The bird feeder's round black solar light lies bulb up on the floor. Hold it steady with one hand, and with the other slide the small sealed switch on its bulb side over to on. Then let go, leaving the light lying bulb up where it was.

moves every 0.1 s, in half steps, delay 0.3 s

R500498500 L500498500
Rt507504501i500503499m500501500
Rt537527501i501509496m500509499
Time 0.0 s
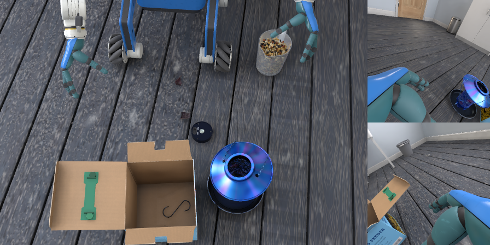C563 R421748406561553441421534449096t515488623i521606624m504606625e395726528 L572741432438558447424473559096t515512623i521394624m504394625e581707556

Rt557557487i503525486m500522495
Rt549581466i505530479m500538483
Rt509586453i504527478m500535479
Rt485560464
Rt480531480i501505495
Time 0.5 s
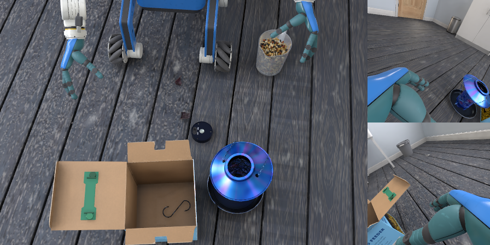C563 R421748406561553441421534449088t553513623i522616620m504617624e395726528 L572741432438558447424473559096t515512623i521394624m504394625e581707556

Rt492510493i499500500m500500499
Rt496494505i493477517m500474518
Rt492478512i490443525m500427519
Rt481464512i494423518m501402483
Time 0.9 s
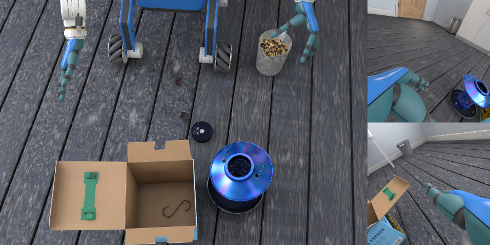C563 R421748406561553441421534449032t563599577i526639603m504652604e395726528 L572741432438558447424473559096t515512623i521394624m504394625e581707556

Rt469457500i498440504m502426454
Rt473465493i501472497m501468458
Rt483478494i500492498
Rt493492497i500497499
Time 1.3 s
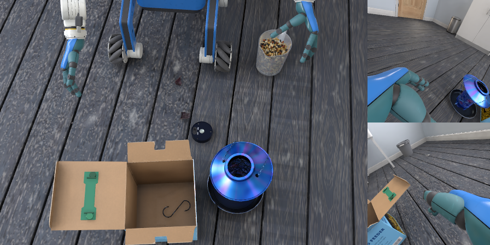C563 R421748406561553441421534449000t550581588i516582629m505576620e395726528 L572741432438558447424473559096t515512623i521394624m504394625e581707556

Rt496496498i500495499m501499495
B503499506
Ri501496499 B510497520
Ri500498499 B519495537
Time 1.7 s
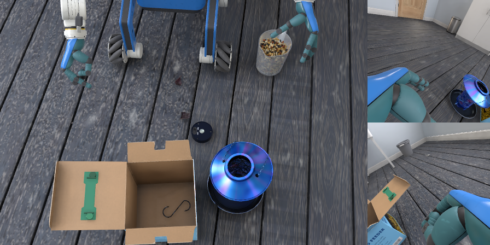C563 R421748406561553441421534449000t524547582i517554626m506544579e395726528 L572741432438558447424473559096t515512623i521394624m504394625e581707556

B527493550
B531492557
B530493557
B527494551
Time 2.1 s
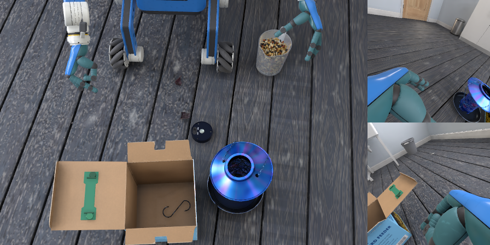C563 R426748401563553444423534446000t521545580i517548625m506543574e395726519 L576741433440558445422473556096t515512623i521394624m504394625e578707558

B519495538
R499496502 B510497520
hold
hold
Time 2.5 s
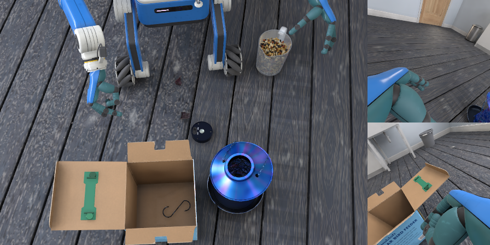C563 R448748378572553456434534433000t521544580i517548624m506543574e395726492 L589741438452558435413473540096t515512623i521394624m504394625e570707561

hold
hold
R509504509497492501500 L479504492499506497500
R519514520494484504500 L456512481498514495500
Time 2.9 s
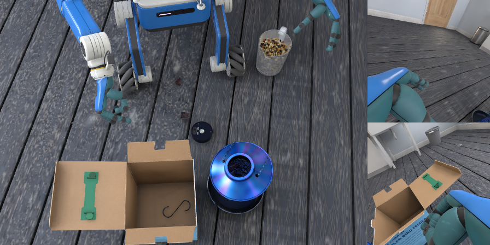C563 R453748375574553459437534430000t521544580i517548624m506543574e396726486 L592741439454558433411473537096t515512623i521394624m504394625e568707561

R532526531490474506500 L429524468497524492500
R540534537487468509500 L411532458497530492500
R544542538486464511500 L401540453498534490500
R546546539486462511500 L399544452496534489500
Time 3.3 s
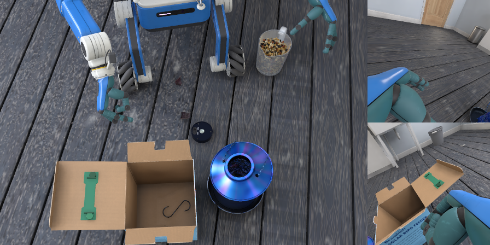C563 R455749377575554462440532427000t521544580i517548624m506543574e395725487 L588742438452559435413474541096t515512623i521394624m504394625e568707560

R544548534487462509500 L402548454496534489500
R544552530485462508500 L405552453496534489500
R543554527485462508500 L408556452496534489500
R544556523487462509500 L410560451496534489500
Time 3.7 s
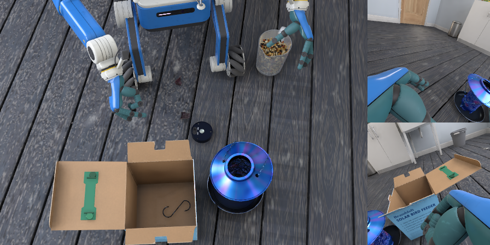C563 R463757384579556475457521412000t521544580i517548624m506543574e390723488 L569750430443561445422481560096t515512623i521394624m504394625e568712554

R542558520486462511500 L415566451496534489500
R541560517486462511500 L419570452496534489500
R538562514487462509500 L423574452498534490500
R535562510487462509500 L427578452498534490500
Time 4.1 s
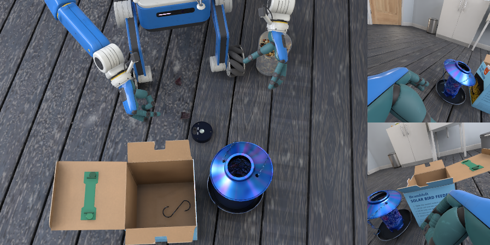C563 R472769390580560490480509402000t521544580i517548624m506543574e386720481 L550762421436564457437488577096t515512623i521394624m504394625e569718543

R535566506486462511500 L430584451496534489500
R533564505486464511500 L437584455495532491500
R530560501487466509500 L446584459497530492500
R527556499489468508500 L455580463498528490500
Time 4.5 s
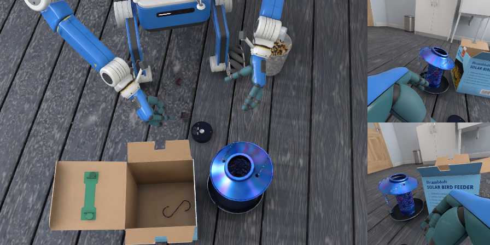C563 R480782394576565504507499400000t521544580i517548624m506543574e387716466 L533778411432568472457494590096t515512623i521394624m504394625e573721525

R523548498489472508500 L464572468498526490500
R519540498492476507500 L475560473499520493500
R512528497493484506500 L490542480498514495500
R506510496496492503500
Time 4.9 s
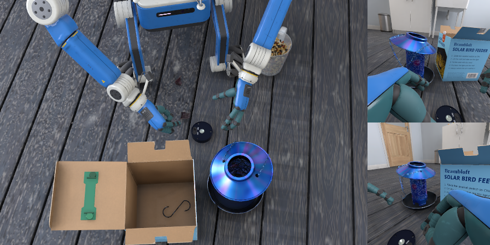C563 R486795394569571515530491405000t521544580i517548624m506543574e396713449 L521795404432571485477498597096t515512623i521394624m504394625e578719499

R502500501
hold
L499498502
hold
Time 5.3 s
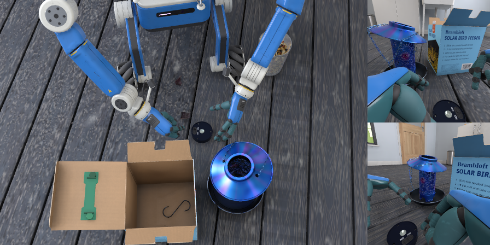C563 R489802394564574520542488410000t521544580i517548624m506543574e404712443 L518804399433574490487501599096t515512623i521394624m504394625e578712478

hold
R502496501
L501496503
R500496500
R500496500
hold
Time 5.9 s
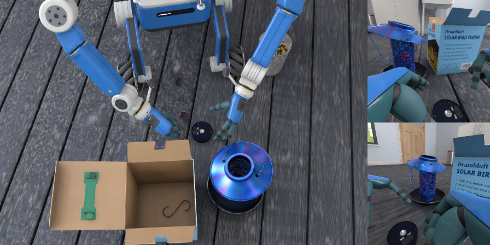C563 R489802394564574520542488410000t521544580i517548624m506543574e404711443 L518804400433574491487500599096t515512623i521394624m504394625e578712478

R500496500
R500498500 L498498499
R504502502499500502500 L487504498501500498500t500492502i500505501m500503500
R508506502 L478510496t500498501i500502501
R514510502498500504500 L469520496500500496500t500488503i500508502m500506500
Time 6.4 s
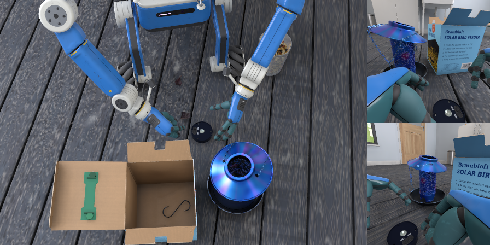C563 R489801394564574520542488410000t521544580i517548624m506543574e404711443 L519804400433574491487500599096t515512623i521394624m504394625e578712478

R518512504498500504500 L464528492500500496500t500502500i500499500m500501500
R518514504498500504500 L465538494501500494500m500499500
R516516503498500504500 L469540494501500494500
R516514503498500504500 L476536495
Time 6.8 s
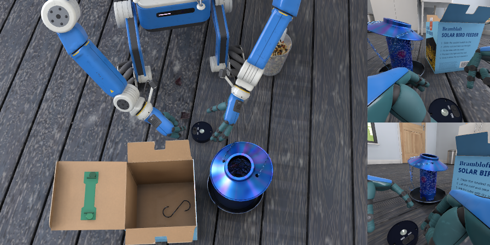C563 R490803394563575520542489410000t521544580i517548624m506543574e406712443 L515807399434575491487500599094t515506625i521399626m504397625e574714478

R513508502498500504500 L484528497500500496500
R506504501 L492516498
hold
hold
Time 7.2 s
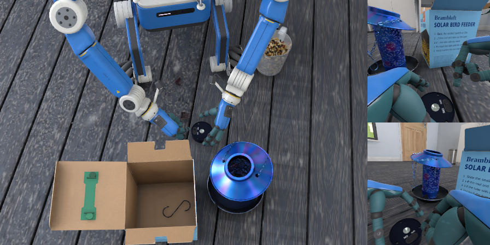C563 R493806395561577519542489410000t521544580i517548624m506543574e411714444 L509814398436577492487500599096t515509624i521397625m504397625e563717473

hold
R502500501 Lt500492500i500504500m500506500
R504504500 L502496501t500486500i500511500m500512500
R508508502 Lt500487500i500512500m500512500
R513512502 Lt500494500i500510500m500505500
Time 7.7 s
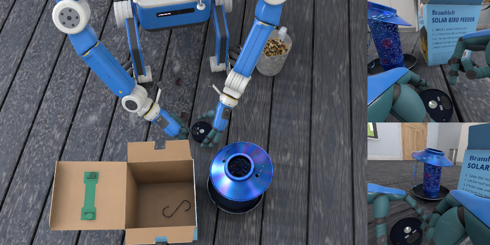C563 R495807395560577519542489410000t521544580i517548624m506543574e412715444 L508817398438578492487500599096t515509624i521397625m504397625e560718472

R512514503 Lt500499500i500499500
R512514503 Lt500490501i500503501m500502500
R510510502 L500498500t500482500i500509501m500505500
R508506502 Lt501477499i499514500m500507499
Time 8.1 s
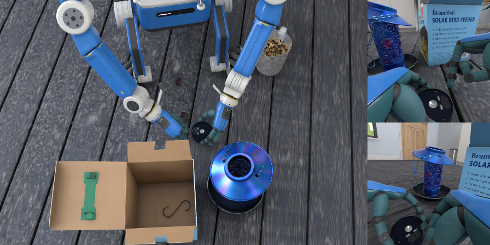C563 R496809395560577519542489410000t521544580i517548624m506543574e416716444 L508817398438578492487500599075t515498624i521408625m504408625e560718472

R504502500 Li499514500m500508500
hold
R500498500
hold
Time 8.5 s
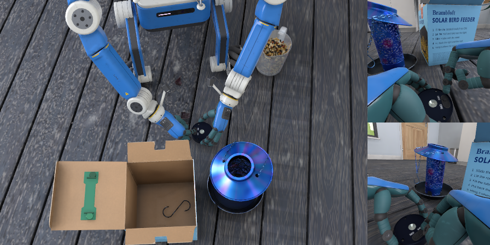C563 R498812395560577519542489410000t521544580i517548624m506543574e421717445 L508817398438578492487500599072t515495624i521408626m504408625e560718472

hold
R503506499
R505512498
R504514500499500502500
R502512501
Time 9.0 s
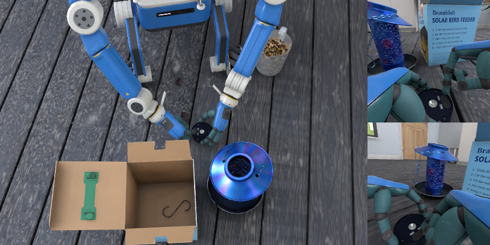C563 R498812395560577519542489410000t521544580i517548624m506543574e422717445 L508817398438578492487500599072t516495624i521408626m504408625e560718472

R500506504
R500502509i499503501
R500500513
R499500515
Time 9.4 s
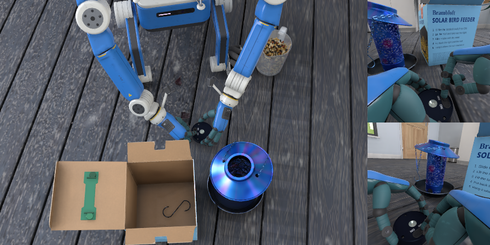C563 R499815395560578519542489410000t521544580i517548624m506543574e428717446 L508817398438578492487500599072t516495624i521408626m504408625e560718472

R500500518i500502501
R501500516
R503498512i500499500
R502494510i500496499
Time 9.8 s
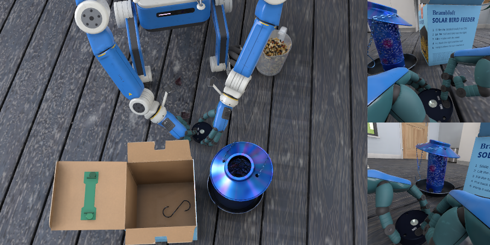C563 R499815396560578519542489410000t521544580i517550625m506543574e426718447 L508817398438578492487500599072t515495624i521408626m504408625e560718472

R501484507i501495498
R502472505i501494498
R500476500
R500486500i500500501
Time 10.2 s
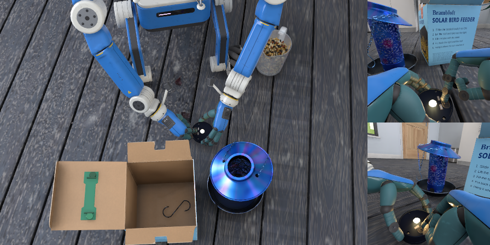C563 R499815398560578518542489410000t521544580i517552626m506543574e423718447 L508817398438578492487500599072t515495624i521408626m504408625e560718472

hold
hold
hold
R496488500 Lt500489500i500507501m500504500
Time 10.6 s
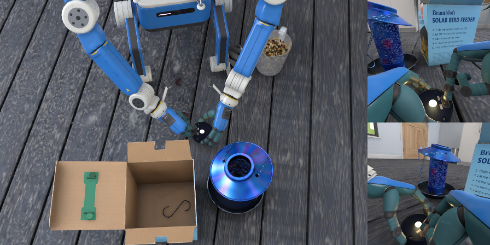C563 R499812399560578519542489410000t521544580i517547624m506543574e418718447 L508817398438578492487500599072t515495624i521408626m504408625e560718472

R492478498 Lt499500500i500501500m500501500
R487466500 Lt500502500i500498500m500498500
R482456505 L499496502t500504500i500496500m500496500
R474452508 L503484504t500511500i500490500m500489500
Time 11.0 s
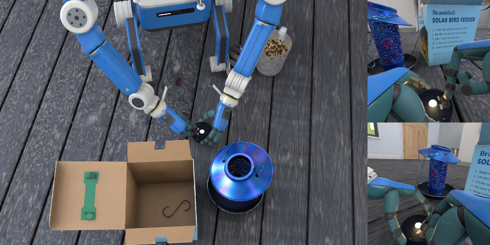C563 R499810399560578519542489410000t521544580i518547624m506543574e417718447 L508817398438578492487500599073t515496624i521408626m504408625e560718472

R472454509 L510466507t500515498i500491499m500485499
R469456510 L521442512t500511498i500493498m500490499
R467460513 L528426520t500505499i500497499m500496500
R465462514 L538420527
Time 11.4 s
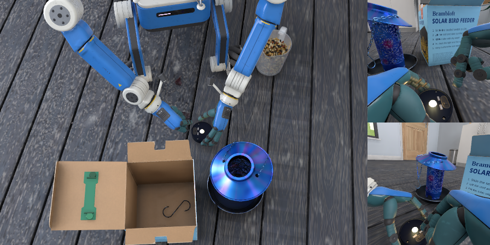C563 R495803400560578519542489410000t521544580i518547624m506543574e406715448 L508816399438578492487500599091t515505625i521399626m504400626e561718473

R464464516 L543422531e552496582
R464466516 L543426536m500501500e554484568
R463468518 L539430539e552480562
R468476516 L532446535e540480550
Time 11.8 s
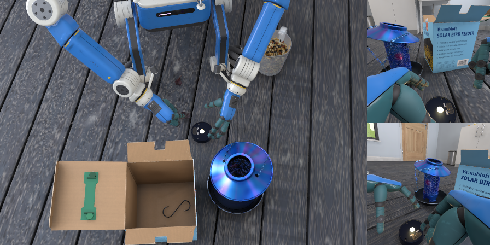C563 R489796402560578519542489410000t521544580i518547624m506543574e394712450 L513804402438578492487500599096t515513623i521396625m504393625e571721491

R477482511 L525460527e530482534
R488488506 L513478515e518488518
L504490506e507496503
Le503498499
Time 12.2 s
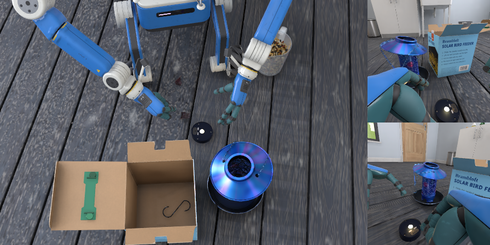C563 R482790405560578519542489410000t521544580i518547624m506543574e385709453 L522791409438578492487500599096t515512623i521394624m504394625e580718504

hold
L500498500
hold
hold
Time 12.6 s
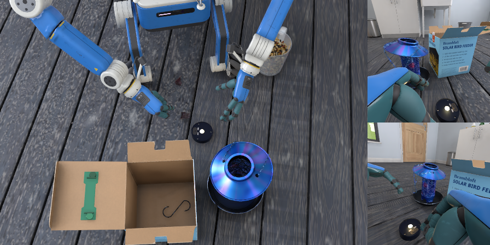C563 R480789406560578519542489410000t521544580i518547624m506543574e383708453 L523789411438578492487500599096t515513623i521394624m504394625e583716507

hold
hold
hold
hold
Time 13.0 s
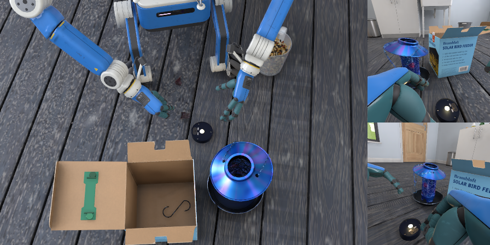C563 R480789406560578519542489410000t521544580i518547624m506543574e383708453 L523789411438578492487500599096t515513623i521394624m504394625e583716506

hold
hold
hold
hold
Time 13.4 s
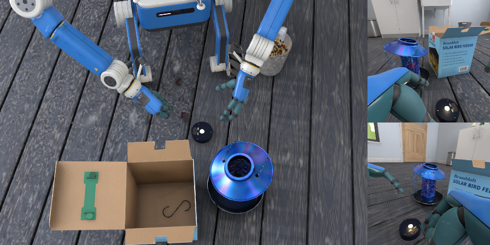C563 R480789406560578519542489410000t521544580i518547624m506543574e383708453 L523789411438578492487500599096t515513623i521394624m504394625e583716506

done
